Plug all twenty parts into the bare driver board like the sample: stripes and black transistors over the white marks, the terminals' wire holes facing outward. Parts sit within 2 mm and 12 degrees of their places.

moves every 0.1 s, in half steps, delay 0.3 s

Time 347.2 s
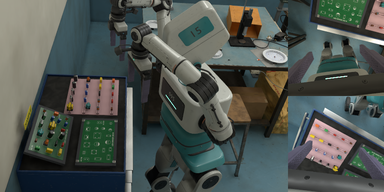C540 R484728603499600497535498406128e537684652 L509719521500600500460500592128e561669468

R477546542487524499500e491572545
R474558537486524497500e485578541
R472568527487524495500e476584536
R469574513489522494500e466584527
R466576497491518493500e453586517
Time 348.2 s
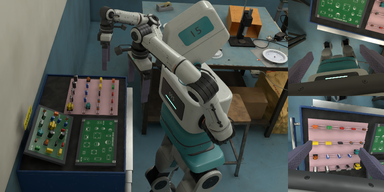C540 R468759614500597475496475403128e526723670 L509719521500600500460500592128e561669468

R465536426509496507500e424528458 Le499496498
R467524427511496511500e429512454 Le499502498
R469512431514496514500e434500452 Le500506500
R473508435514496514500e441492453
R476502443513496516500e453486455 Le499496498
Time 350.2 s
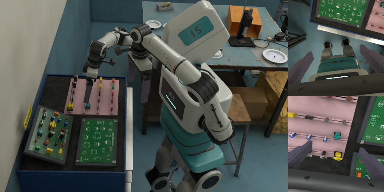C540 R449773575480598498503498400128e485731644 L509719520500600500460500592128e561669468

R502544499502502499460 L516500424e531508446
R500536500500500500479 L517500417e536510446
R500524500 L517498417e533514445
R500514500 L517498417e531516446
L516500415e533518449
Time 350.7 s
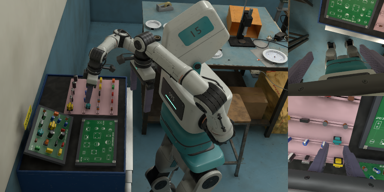C540 R449783575480598499502499400038e485734645 L513719505500600501460499592128e566670457

L517502417e532522452
L517500417e531524455
L517500417e531524459
L517500417e529524462
L517500417e528526464
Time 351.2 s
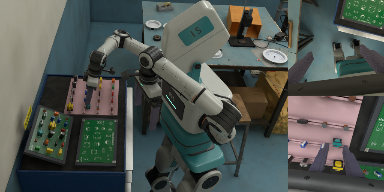C540 R449785575480598498503499400038e486735646 L517719481500600501460499592128e575676442

L517500417e527526467
L515500427e523522473
L512500441e517518480
L507500460
L504500479
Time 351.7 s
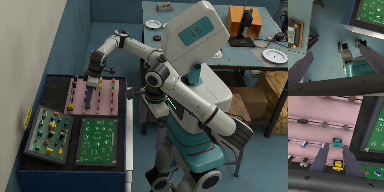C540 R449785575480598498503499400038e486735646 L522719458500600501460499592128e584683431

L501498491
hold
hold
R504500498500500489500
R508502499501500478500
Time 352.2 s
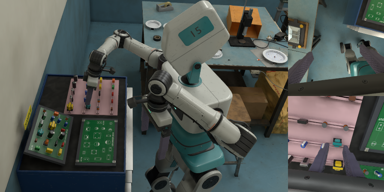C540 R449785575480598498503499400038e486735646 L524719450500600500460500592128e587686428

R508502499504500474500
R508502499503500475500
R506512498500500485500
R502522499500500496500
R501528502
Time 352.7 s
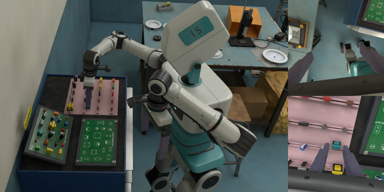C540 R451785575496600500503500400038e483735643 L524719451500600500460500592128e587686428

R500528500
R498522501
R498514501
R500508500
hold
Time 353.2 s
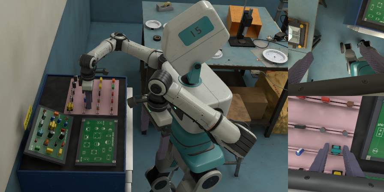C540 R451792574500600500503500400038e482737642 L524719451500600500460500592128e587686428

hold
hold
R500500500500500500462
hold
hold
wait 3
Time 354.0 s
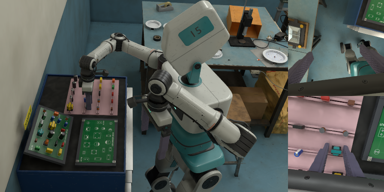C540 R451793575500600500503500400038e483737642 L524719451500600500460500592128e587686428

R500494500
R500484500
R500474496
R502468488
R503470471501500497500
R506482441501500493500
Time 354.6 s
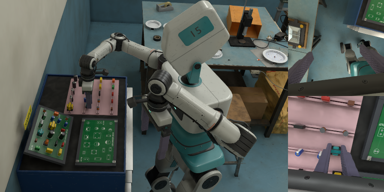C540 R451792575500600500503500400025e483737642 L524719451500600500460500592128e587686428

R509492412501500491500
R510498390501500491500
R512500378501500491500
R512500374498500490500e470486387
R511500372498502490500e481478389
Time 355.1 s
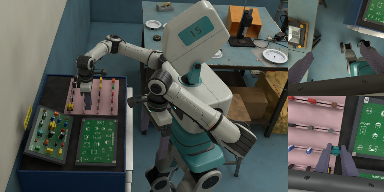C540 R452786562504600501503500400025e476735630 L524719451500600500460500592128e587686428

R510502374498502490500e491482380
R510506385499500492500
R507510404498500494500 L500500500
R506512430498500494500
R502514462
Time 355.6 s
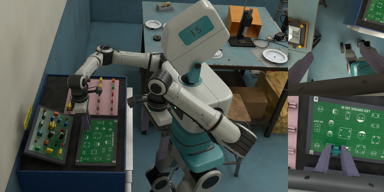C540 R456786527515599501502501400025e468732597 L524719451500600500460500592128e586686428

R499508483
hold
hold
hold
R500504500
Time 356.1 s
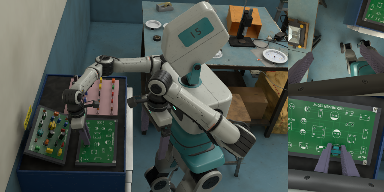C540 R457789511519598501502501400025e470733580 L524719451500600500460500592128e586687428

R502510499
R502512499
R500512500
R500512500
R500510500
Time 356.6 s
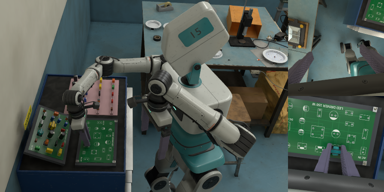C540 R458790510519598501502500400025e470733580 L524719451500600500460500592128e586687428

hold
hold
R500504500500500500510
R500504500500500500507
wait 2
R500496500
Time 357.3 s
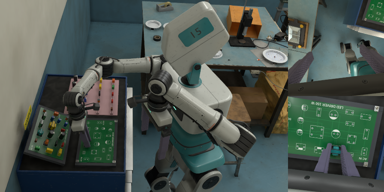C540 R458792510519598500502500400025e470734580 L524719451500600500460500592128e586687428

R500484500
R500474500
R501468502
R505470511503508501500
R510480528505522502500
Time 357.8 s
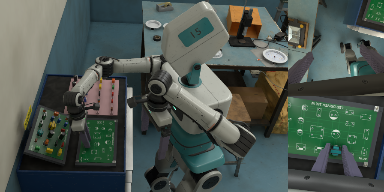C540 R458791510519598500502500400032e470734580 L524719451500600500460500592128e586687428

R519492555506540504500
R531498585509562507500
R540500607513578510500
R544500616513586510500
R544500620510588509500
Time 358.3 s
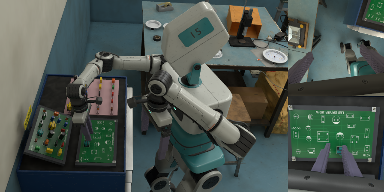C540 R460785517517599500485503401032e469731588 L524719450500600500460500592128e586687428

R545500622508590510500
R546502620506588508500e546492620
R543504612505584507500
R537510593504570505500
R525516565502550504500
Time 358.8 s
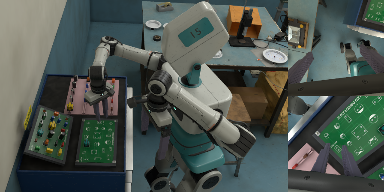C540 R471785549506600500418505443032e473730623 L524719451500600500460500592128e586687428

R514516538502530504500
R507514517503512501500
R502510506
hold
hold
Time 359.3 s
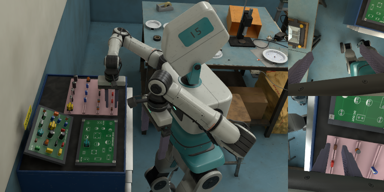C540 R480788570499600499400499496032e485731645 L524719451500600500460500592128e586687428

hold
R498506501
R498514501
R498518501
R500518500
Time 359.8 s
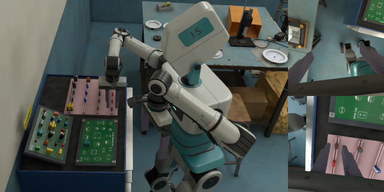C540 R480789571500600500400500497032e485732645 L524719451500600500460500592128e586687428

R500514500
R500510500
hold
hold
hold
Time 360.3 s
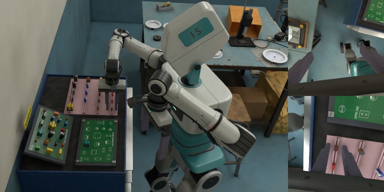C540 R480793571500600500400500497032e486733646 L524719451500600500460500592128e586687428

R500500500500500500468
hold
hold
hold
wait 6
R500494500
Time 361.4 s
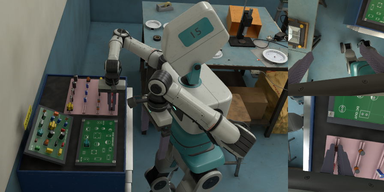C540 R480794571500600500400500497008e486734646 L524719451500600500460500592128e586687428

R500482500
R498468496
R498458490
R490458472
R479468446e464478446
R470482419e454478422
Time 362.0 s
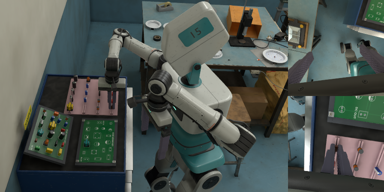C540 R480790571500600500400500497008e485732645 L524719451500600500460500592128e586687428

R464494398e452480401
R459498387
R458500383498500501500
R458502383
R455502382
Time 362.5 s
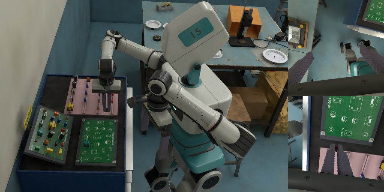C540 R474783553501600501400501497008e475727627 L524719451500600500460500592128e586687428

R455502382
R458502383
R461506393
R467512410
R473520435
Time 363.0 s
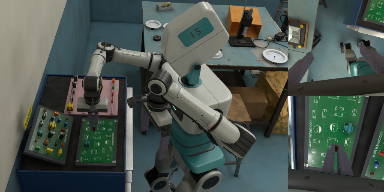C540 R462783521501600501400501497008e469725594 L524719451500600500460500592128e586687428

R483528466
R492530486
R496522495
R498514501
hold
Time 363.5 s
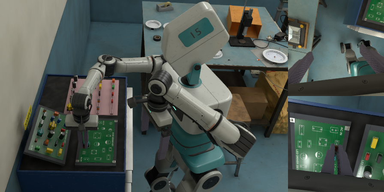C540 R454787500501600501400501497008e473727572 L524719450500600500460500592128e586687428

hold
hold
R502504499
R501508497
R502512499
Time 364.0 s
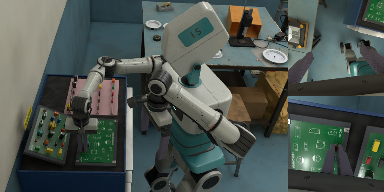C540 R454790499500600500400500497008e473729572 L524719451500600500460500592128e586687428

R500512500
R500512500
R500510500
hold
hold
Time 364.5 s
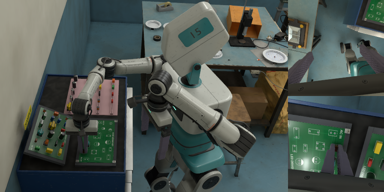C540 R454793499500600500400500497008e472730572 L524719451500600500460500592128e586687428

R500504500500500500513
hold
hold
hold
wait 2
R500494500
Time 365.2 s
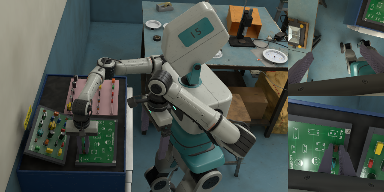C540 R454794499500600500400500497021e472730572 L524719451500600500460500592128e586687428

R500484500
R500472500
R501464502
R503466512
R508478529
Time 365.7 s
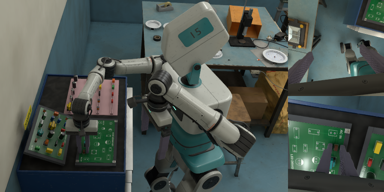C540 R454792499500600500400500497021e472730572 L524719451500600500460500592128e586687428

R516490554
R524496583
R531500604
R535500613e494494615
R536500617e504498618
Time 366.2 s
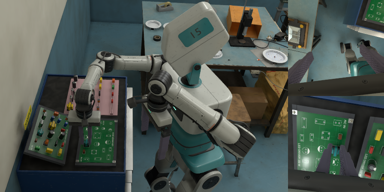C540 R457785508500600500400500497021e471726579 L524719450500600500460500592128e586687428

R536500622e513506620
R536502622
R537500619
R537500619
R536500622
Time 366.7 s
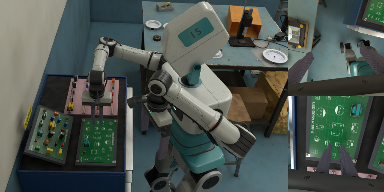C540 R466785540499600499400499497021e470727612 L524719451500600500460500592128e586687428

R534500618
R534502612
R528506592
R519512566
R510514539
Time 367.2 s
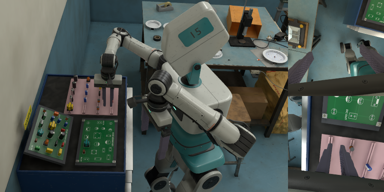C540 R476785573499600499400499497021e484731644 L524719451500600500460500592128e586687428

R504512516
R502508504
hold
R500500500500502500500
hold
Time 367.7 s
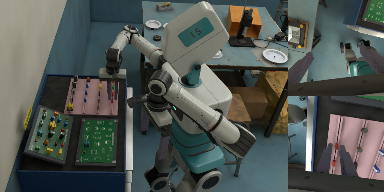C540 R480788585500600500400500497021e498734657 L524719451500600500460500592128e586687428

hold
R498508501
R498516501
R498518501
R500516500
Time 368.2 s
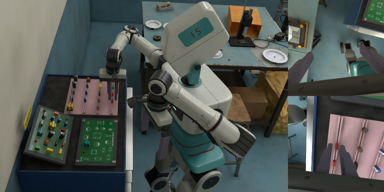C540 R480788585500600500400500498021e498734657 L524719451500600500460500592128e586687428

R500514500
R500512500
R500506500
hold
hold
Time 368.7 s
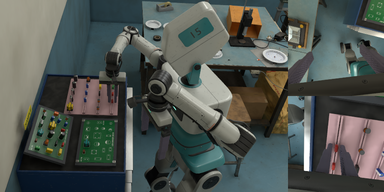C540 R480793586500600500400500498021e498735658 L524719451500600500460500592128e586687428

R500500500500500500479
hold
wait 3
R500500500
R500494500
R500486500
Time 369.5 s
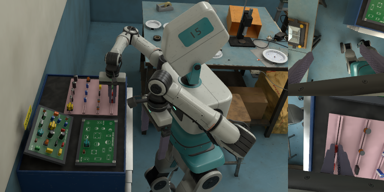C540 R480793586500600500400500498008e498736658 L524719451500600500460500592128e586687428

R500478496
R500472489
R501476471e472484475
R503486445e452478453
R503494419
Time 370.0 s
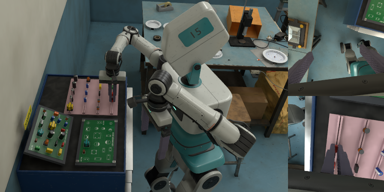C540 R480791585500600500400500498008e497735657 L524719451500600500460500592128e586687428

R502498397
R503500384
R506500380
R506500380
R504500379e463482381
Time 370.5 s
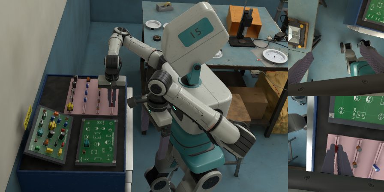C540 R480787568500600501400500498008e483730641 L524719451500600500460500592128e586687428

R504500379
R504500379
R503502384
R501502389
R501506409
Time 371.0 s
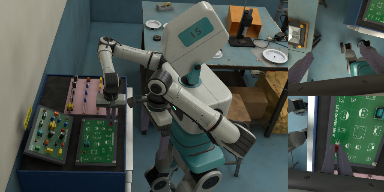C540 R482787534500600501400501498008e470726608 L524719451500600500460500592128e586687428

R501510435
R499512461
R498510486
R499506498
hold
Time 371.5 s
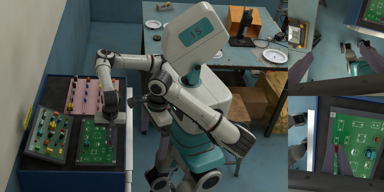C540 R483788507500600501400500498008e471726581 L524719450500600500460500592128e586687428

hold
R502504499
R502508499
R502512499500498500500
R502514499
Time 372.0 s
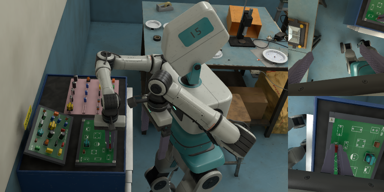C540 R483790505500600500400500498008e471727580 L524719451500600500460500592128e586687428

R500512500
R500510500
hold
hold
R501504502500500500513
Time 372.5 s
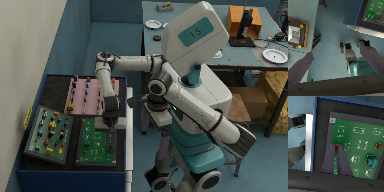C540 R483793505500600500400500497008e471728579 L524719451500600500460500592128e586687428

hold
hold
hold
hold
hold
R500494500
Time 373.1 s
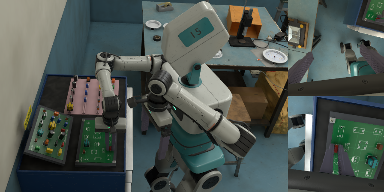C540 R483793505500600500400500497021e470728580 L524719451500600500460500592128e586687428

R500484500
R500474500
R500468500
R499470509
R499482529
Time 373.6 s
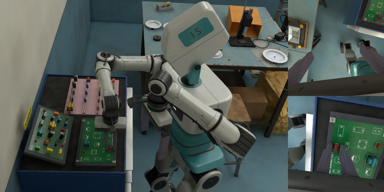C540 R483791506500600500400500497021e471728580 L524719451500600500460500592128e586687428

R498492557
R496496584
R494500604
R495500617e503502616
R496500621e513502620
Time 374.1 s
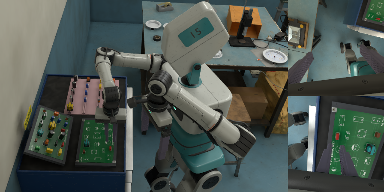C540 R483786515500600499400500497021e470725586 L524719450500600500460500592128e586687428

R497500623e524508620
R495502623e536514622
R495502623e548516621
R495500622e560518618
R495500622e573520612
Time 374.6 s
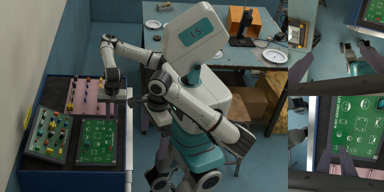C540 R481786547499600499400499497021e472726619 L524719451500600500460500592128e586687428

R495500623504502498500e585518605
R496502621
R496504610
R496508595
R496510569
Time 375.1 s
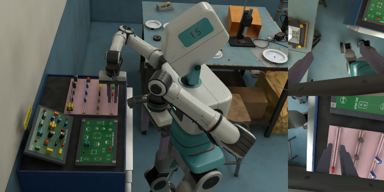C540 R480786581500600499400500498021e491732651 L524719451500600500460500592128e586687428

R497510538
R498506516
hold
hold
hold
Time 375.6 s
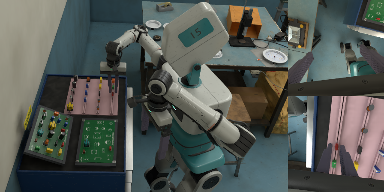C540 R480788600500600500400500498021e511737666 L524719451500600500460500592128e586687428

R498508501e505490502 Le502492495
R498516501500498500500
R498518501
R500518500
R499516498
R500512500
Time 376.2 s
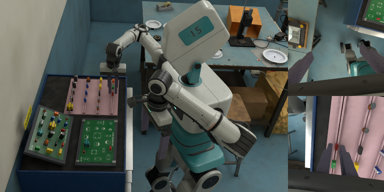C540 R479790600500600500400500497021e512736666 L524719451500600500460500592128e587686428

hold
hold
hold
R500500500500500500479
hold
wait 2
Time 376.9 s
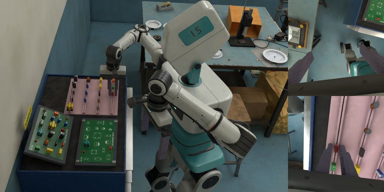C540 R479793600500600500400500497021e512736667 L524719451500600500460500592128e587686428

hold
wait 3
R500494500
R500486500
R499478498
R499474498500502500500
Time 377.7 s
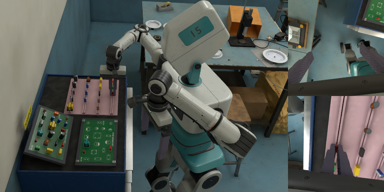C540 R479794600500600500400500497008e512736667 L524719451500600500460500592128e587686428

R500478489500508500500
R499488472500518500500
R501496445500532500500
R501500415500550500500
R499500394500564500500
